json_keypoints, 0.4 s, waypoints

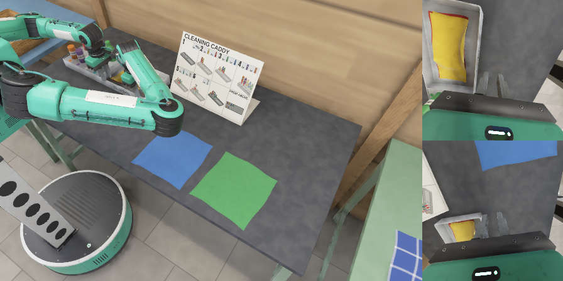R 462 -267 158, 0 0 -100, -100 0 0, 21. L 463 -67 157, 0 -1 -100, -100 1 0, 21. Base. Camera -156 -1008 1008, 52 32 -79, 52 -85 0
{"right": {"points": [462.4, -267.2, 278.3, 483.1, -266.8, 158.3, 441.7, -266.7, 158.3]}, "left": {"points": [463.2, -66.6, 277.4, 442.7, -67.1, 157.4, 483.7, -67.4, 157.4]}, "base": [0.0, 0.0, 0.000]}

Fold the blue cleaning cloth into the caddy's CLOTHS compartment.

{"right": {"points": [461.9, -269.1, 278.1, 482.6, -268.4, 158.1, 441.2, -268.3, 158.1]}, "left": {"points": [463.1, -68.9, 277.3, 442.6, -69.0, 157.3, 483.6, -69.3, 157.3]}, "base": [0.6, -97.1, -0.003]}
